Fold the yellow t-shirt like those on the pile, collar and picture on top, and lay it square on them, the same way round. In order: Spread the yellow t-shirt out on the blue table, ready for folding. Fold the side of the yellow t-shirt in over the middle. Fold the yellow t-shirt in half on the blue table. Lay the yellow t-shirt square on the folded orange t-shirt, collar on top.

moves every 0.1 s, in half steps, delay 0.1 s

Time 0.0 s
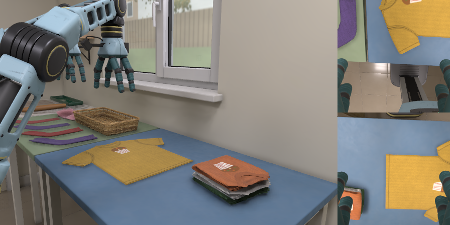C512 R460521447500600500431500572112t519434631i519566631m481566631r481434631e437499382 L410521502500600500569500428112t519566631i519434631m481434631r481566631e346502479

R499500497 L499500497
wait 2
Re503490497 Le496492505
Re504482491 Le490484507
Re506474487 Le487478510
Re506470487 Le484476511
R498500499e507466485 Le484472512
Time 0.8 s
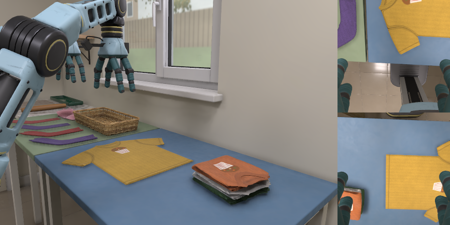C512 R460521447500600500431500572112t519434631i519566631m481566631r481434631e437496380 L410521502500600500570500428112t519566631i519434631m481434631r481566631e345500480

Re507462485 Le483468514
Re507458484 L498502499e480466515
R499500497e507454484 Le480462515
Re509452484 Le482460516
Re508450486 Le482458516
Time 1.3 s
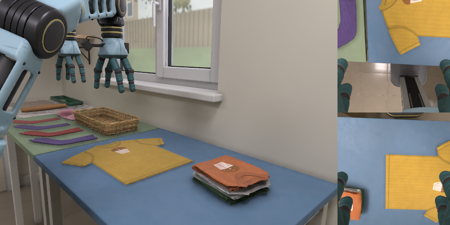C512 R460522447500600500431500572112t519434631i519566631m481566631r481434631e439486376 L410521502500600500570500428112t519566631i519434631m481434631r481566631e340491484

Re509450489 Le485458515
Re509450489 Le485458515
R499500497e510450491 L499498497e487458514
Re510450493 Le489458515
Re509450495 Le489458515
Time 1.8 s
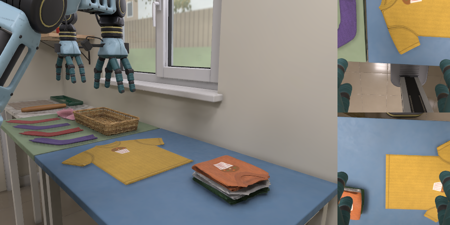C512 R460522447500600500431500572112t519434631i519566631m481566631r481434631e441475373 L410521502500600500569500428112t519566631i519434631m481434631r481566631e336482487

Re511450496 Le492458514
Re510452498 Le492458514
Re509452500 Le494458513
Re511452500 Le494458513
R499498497e510452502 Le496458514
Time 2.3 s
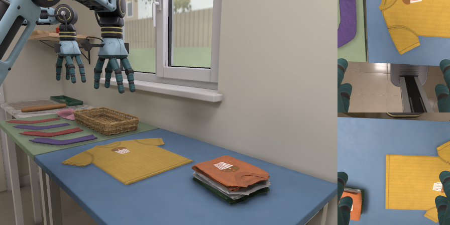C512 R460522447500600500431500572112t519434631i519566631m481566631r481434631e442464373 L410521502500600500569500428112t519566631i519434631m481434631r481566631e334473489

Re510452502 Le497458512
Re509458504 L499498497e500462511
Re508466506 Le500468509
Re506474505 Le501476507
R499496497e505478504 L499496497e502480505
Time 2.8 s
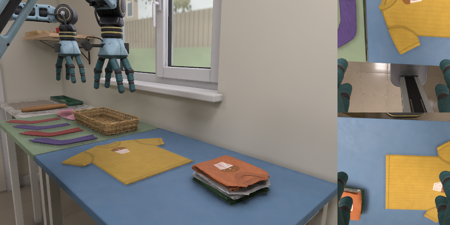C512 R460522447500600500431500572112t519434631i519566631m481566631r481434631e444456373 L410521502500600500569500428112t519566631i519434631m481434631r481566631e334466491

Re505484504 Le502484505
hold
hold
hold
hold
B503499500
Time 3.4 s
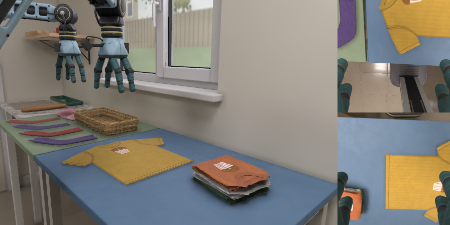C512 R460522447500600500431500572112t519434631i519566631m481566631r481434631e444453373 L410521502500600500569500428112t519566631i519434631m481434631r481566631e333463492

B512497500
B524495501
B535493501
B542491501
B546490501
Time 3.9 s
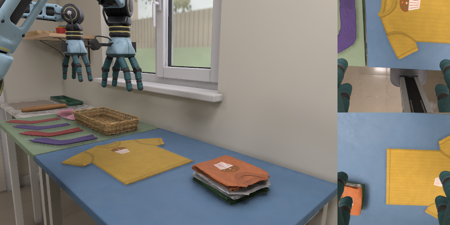C512 R470521453500600500430500572112t519434631i519566631m481566631r481434631e457453381 L419520509500600500570500428112t519566631i519434631m481434631r481566631e346463500

R499498497 B546490501
B541491501
B533493501
B523495500
B510498500
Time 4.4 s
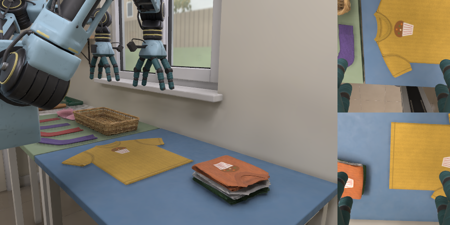C512 R490522466500600500430500572112t519434631i519566631m481566631r481434631e475453392 L439521521500600500570500428112t519566631i519434631m481434631r481566631e363463511

hold
hold
hold
hold
hold
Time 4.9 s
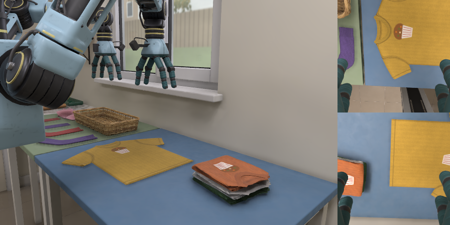C512 R489521466500600500430500572112t519434631i519566631m481566631r481434631e475453393 L439520521500600500570500428112t519566631i519434631m481434631r481566631e363463511

hold
hold
hold
hold
hold
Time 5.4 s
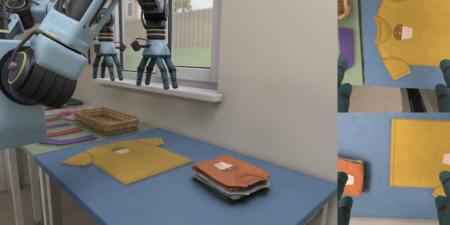C512 R490521467500600500430500572112t519434631i519566631m481566631r481434631e475453393 L439520521500600500570500428112t519566631i519434631m481434631r481566631e363463511

R501502498500498500500t500502500i500498500m500498500r500502500 L501502498500498500500t500498500i500502500m500502500r500498500
R499506497500496500500t500504501i500493502m500493502r500507502e513508499 L499506497500496500500t500495501i500507502m500507502r500493502e500510509
R495512496500492500500t500504500i500496500m500496500r500504500e521512498 L495512496500492500500t500496500i500504500m500504500r500496500e498514514
R494520495500486500500t500506502i500491503m500491503r500509503e526516496 L493520497500488500500t500494502i500510503m500510503r500490503e497518516
R494528495500482500500t500503499i500498499m500498499r500502499e530520496 L493526497500482500500t500498499i500502499m500502499r500498499e494520517
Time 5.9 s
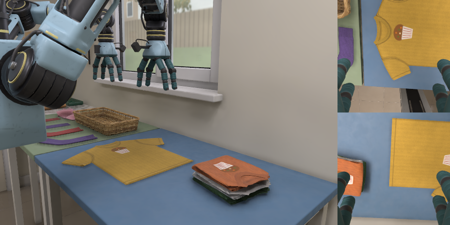C512 R490523467500600500428500569107t519438632i519561632m481561632r481439632e477454392 L439522521500600500572500431107t519562632i519439632m481439632r481561632e363465512

R494532495500478500500t500505501i500492502m500492502r500508502e537524497 L493534497500478500500t500494501i500508502m500508502r500492502e495526522
R492540494500474500500t500501499i500501498m500501498r500499498e541530496 L491540496500472500500t500499499i500500498m500500498r500500498e493530525
R490544493502470501500t500502500i500498500m500498500r500502500e544532495 L491546496500470500500t500496501i500505501m500505501r500495501e492532527
R488550492502466501500t500509502i500487502m500487502r500513502e545538498 L489552495500466500500t500489502i500517502m500517502r500483502e492534527
R488554492500464500500t500503499i500499499m500499499r500501499e546542501 L487556494500464500500t500497499i500501499m500501499r500498499e493536525
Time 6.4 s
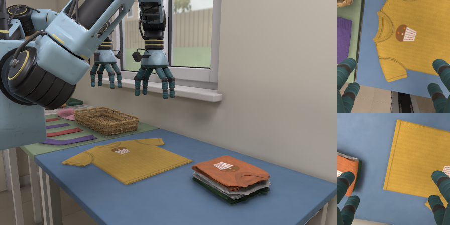C512 R489530466500600500418500557098t519442632i519557632m481557632r481443632e484459391 L438529521500600500582500443097t519557632i519444632m481444632r481556632e361469516

R488560492500460500500t500502499i500500498m500500498r500500498e545546503 L487560494500460500500i500499498m500499498e491538525
R486564492500458500500t500499498i500504497m500504497r500496497e544546504 L487562494500458500500t500503499i500497499m500497499r500503499e494538524
R486566492502456501500t500502499i500500498m500500498r500500498e535542505 L487566494500456500500t500491501i500514500m500514500r500486500e494532519
R486568492502456501500t500505501i500494501m500494501r500506501e527536508 L485568493500456500500t500496500i500502499m500502499r500498499e494532517
R484570491500454500500t500514501i500480501m500480501r500520501 L485570493500454500500t500498499e496534518
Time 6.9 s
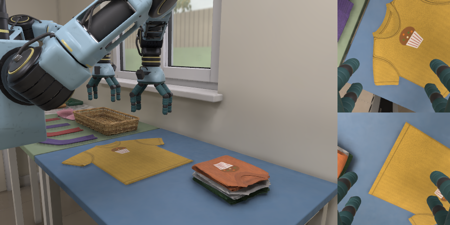C512 R486544465500600500404500527089t519448631i519553631m481553631r481447631e494469391 L435544520500600500596500473079t519549632i519454633m481454633r481546633e359478522

R484570491500454500500t500503501i500495501m500495501r500505501 L483572494500454500500t500499499i500502499m500502499r500499499e493542521
R484572491500454500500t500509500i500486500m500486500r500514500 L483574494500454500500t500491499i500515499m500515499r500485499e496540518
R484572491500454500500t500501499i500499499m500499499r500501499 L485574495500452500500t500498500i500503500m500503500r500497500e497540516
R484572491500454500500t500506499i500493499m500493499r500507499 L485572493500454500500t500490500i500513499m500513499r500486499e500538515
R486570492502454501500t500499499i500504499m500504499r500496499e519540515 L485570493500454500500t500501500i500496500m500496500r500504500e497544516
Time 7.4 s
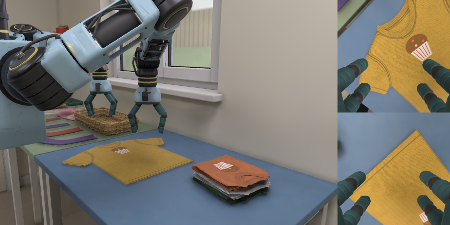C512 R483560463500600499400500493065t519458632i519539632m481539632r481461632e497475395 L432560520500600500600500507067t519544631i519460632m481460632r481540632e358487526

R486568492502454501500e519542515 L485568493500454500500t500500499e498540514
R486566492502456501500t500499500i500503500m500503500r500497500e517540516 L487566494502456501500t500501500i500496500m500496500r500505500e501536512
R486562492501458498500e512536516 L487564494502458501500t500499500e503534512
R486560492501460498500e513540515 L487560494501460498500t500499500i500499499m500499499e500538511
R488556492501462498500t500505500i500492500m500492500r500508500 L487556494501464498500t500494500i500507499m500507499r500492499e499534508
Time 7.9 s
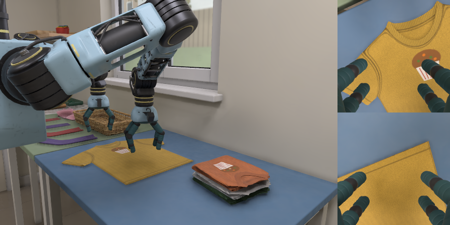C512 R480575462500600500408500461067t519458631i519542631m481542631r481458631e501483398 L429574519499600500592500539067t519542631i519459631m481459631r481541632e358495528

R488552492500466500500i500496500m500496500r500504500 L489552495501466498500t500495500i500504500m500504500r500496500
R490546493500470500500i500495500m500495500r500505500e511538509 L491546496500470500500t500497500i500505500m500505500r500496500
R492542492502474501500t500511499i500485498m500485498r500515498e514544504 L491542496500472500500t500490499i500514498m500514498r500487498
R494534493502478501500t500503499i500495499m500495499r500505499e513538501 L493534497500476500500t500497500i500504500m500504500r500496500e503522503
R494528495502482501500t500509499i500486498m500486498r500513498e507526503 L493528497500482500500t500492499i500512498m500512498r500488498
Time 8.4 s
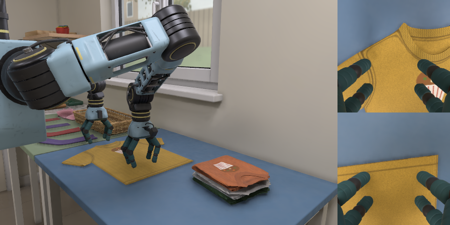C512 R478585461500600500420500440048t519467631i519532631m481532631r481468631e503491400 L427585518500600500580500560049t519534631i519468630m481468630r481532631e358500529

R495520496500486500500t500499500i500503500m500503500r500497500 L495520498500486500500t500501501i500497501m500497501r500502501
R497514497500490500500t500499501 L496512498
Rr500494501 Lr500505501
L499502497500498500500t500501500
hold
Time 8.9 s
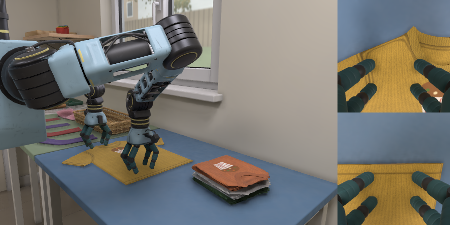C512 R478589460500600500425500434048t519467631i519532631m481532631r481468631e504493401 L427589518500600500575500566049t519533632i519468631m481468631r481532631e358502530

hold
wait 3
R497498497 L497498497
hold
hold
L499498497
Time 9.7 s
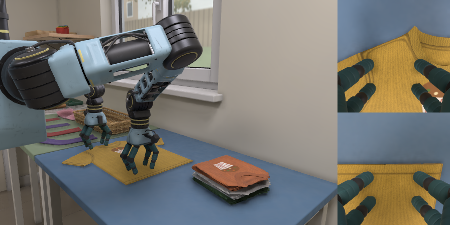C512 R477589460500600500425500434049t519467631i519532631m481532631r481467631e504493401 L426589518500600500575500566050t519533631i519467631m481467631r481533631e358502530

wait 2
L499500497
R498504499 L499502497
R498508499 L499508497
R498512499 L500512500
R498514499 L500514500
R497516501 L498514499
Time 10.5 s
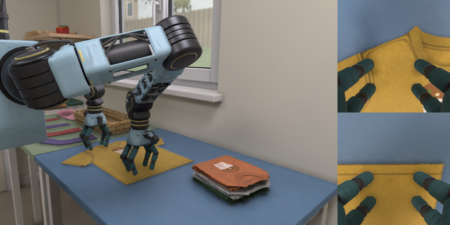C512 R477590460500600500425500434049t519467631i519532631m481532631r481467631e504494401 L426590518500600500575500566050t519533631i519467631m481467631r481533631e358502530

R497516501 L499514497
R498514499 L499514497
R498510499 L499512497
R501508498e505518498 L499508497
hold
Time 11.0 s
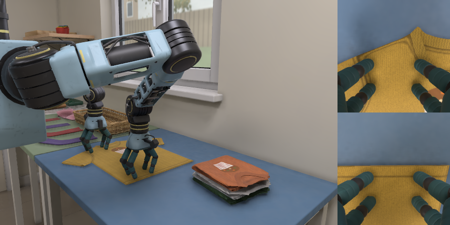C512 R477594461500600500425500434049t519467631i519532631m481532631r481467631e504496403 L426594518500600500575500566050t519533631i519467631m481467631r481533631e359504530

hold
hold
hold
R498500499t500504499i500495500m500495500r500505499 Lt500496499i500506499m500506499r500494499
Rt500510498i500485498m500485498r500515497 Lt500489498i500517497m500517497r500483497
Rt500517496i500476494m500476494r500525493 Lt500482495i500527492m500527492r500473492
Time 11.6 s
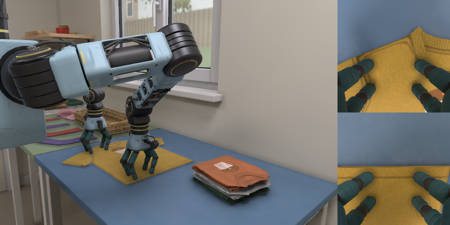C512 R477594461500600500425500434048t519468631i519532631m481532631r481468631e504497402 L426594518500600500575500566049t519533631i519468631m481468631r481532631e359504530

Rt500515497i500478494m500478494r500523494 Lt500483496i500524493m500524493r500476493
R499500497t500511498 Li500515495m500515495r500484495
Rt500505500i500495500m500495500r500505500 Lt500496501i500503501m500504501r500496501
Rt500501501i500500502m500500502r500499502 Li500498503m500499502r500501502
Rt500496502i500507504m500506504r500493504 Lt500504502i500492504m500494503r500507503
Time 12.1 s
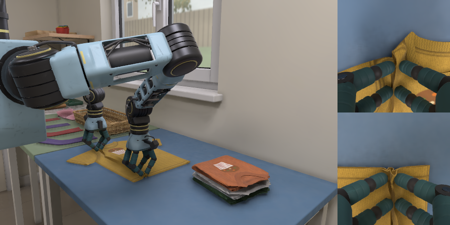C512 R477594461500600500425500434006t519486628i519508625m481509626r481491626e504497402 L426594518500600500575500566004t519514627i519494625m481492626r481508626e359504530

Rt500492503i500513504m500512504r500488504 Lt500508503i500486505m500487504r500513504
Rt500491503i500514504m500513504r500486504 Lt500509503i500485504m500486504r500514504
Rt500492502m500510502r500487503
Rr500490502 Lt500504501i500494501
Rt500496500m500504500r500494501
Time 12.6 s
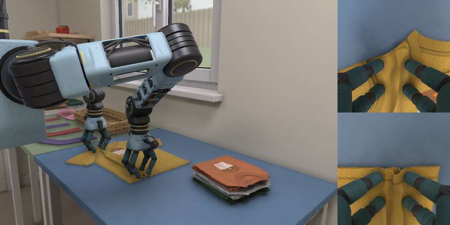C512 R477594461500600500425500434027t519478631i519521631m481521631r481479631e504497402 L426594518500600500575500566027t519522631i519479631m481479631r481521631e359504530

Rt500497500i500502500m500502500 Lt500502500r500502500
Rt500504499i500495499m500495499r500505499 Lt500497499i500505499m500504499r500496499
Rt500512497i500483495m500483495r500518495 Lt500491497i500513496m500513496r500487496
Rt500520493i500472488m500472488r500529488 Lt500486496i500521493m500521493r500479493
Rt500521492i500471486m500471486r500531486 Lt500486496i500521492m500521492r500479492
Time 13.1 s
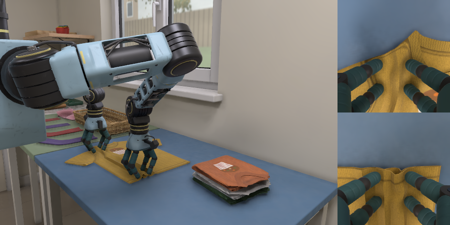C512 R477594461500600500425500434017t519482630i519515629m481515629r481483629e504497402 L426594518500600500575500566018t519518629i519483629m481484629r481517629e359504530

Rt500516494i500478489m500478489r500523489 Lt500485495i500521490m500521490r500479490
Rt500510497i500487494m500485494r500515494 Lt500491497i500512495m500513494r500486494
Rt500513495i500482491m500480490r500520490 Lt500489496i500514494m500516493r500483493
Rt500514494i500481490m500479489r500521489
Rt500515493i500479488m500478487r500523487 Lt500486493i500519489m500521488r500479488
Rm500477487 Lt500484493i500521488m500523487r500477487
Rt500516493i500478488r500524487 Lt500484492m500524486r500476486
Ri500478487
Rm500477486r500524486 Lt500484492i500522487
Rt500517492m500476486r500525486
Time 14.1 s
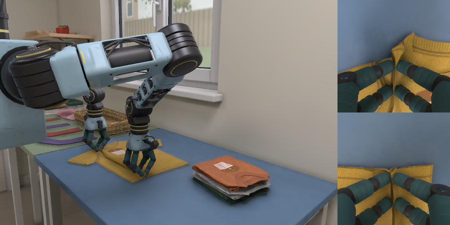C512 R477594461500600500425500434000t518490629i519506628m481507628r481491629e504497402 L426594518500600500575500566000t519510629i519494627m481492628r481508628e359504530

Ri500477486r500525485
hold
Rm500476485
Lm500524485
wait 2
R499496497 L499496497
R499492497 L499492497
R499484497 L501484498
R502476496 L502476496
R502466496 L500466496
R502458495 L501458494
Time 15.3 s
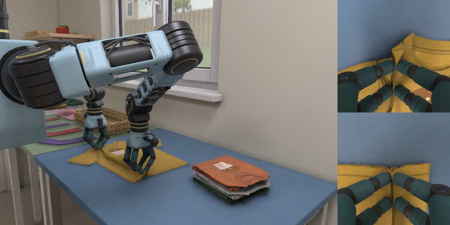C512 R477590460500600500425500434000t518490629i519506628m481507628r481491629e504495401 L427590517500600500575500566000t519510629i519494627m481492628r481508628e358502530

R501450494 L501450494
R501446494 L502444495
R501440492 L501438494
R503434493 L503434493
R504428491 L503428493e494470493
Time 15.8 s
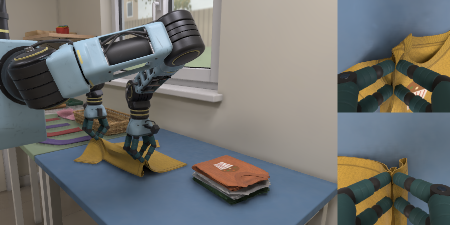C512 R478580459500600500425500434000t518490629i519506628m481507628r481491629e505491397 L427580517500600500575500566000t519510629i519494627m481492628r481508628e356499529

R504424491 L501424492
R502420490e494468475 L501420492
R501418492e492466474 L501418492
R501416492e491466476 L503418493
R504416491 L504416491
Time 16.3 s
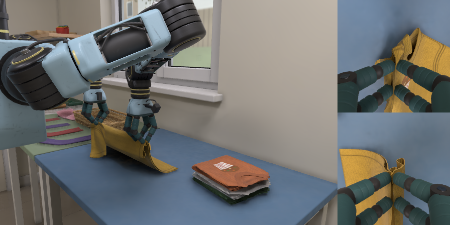C512 R478563458500600500425500434000t518490629i519506628m481507628r481491629e504485390 L428563515500600500575500566000t519510629i519494627m481492628r481508628e353493528

R504414491 L504414491
R504416491 L502414490
R502416490 L501414492
R502416490 L501416492
R502418490 L503418493
